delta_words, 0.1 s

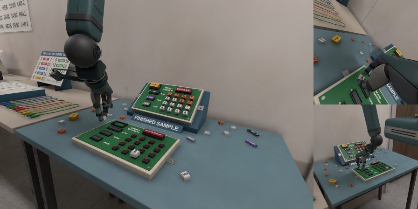R -176 201 503, 1 100 0, 12 0 99, 7, tips 15 30 124, 16 59 125, 6 44 73. Base. Camera 272, 2 29 96, 100 -5 0

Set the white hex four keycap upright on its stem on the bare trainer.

R right 46 near 49 cw 10 tipleft 1 close 3t500502499i500498499m500500500 B500500500
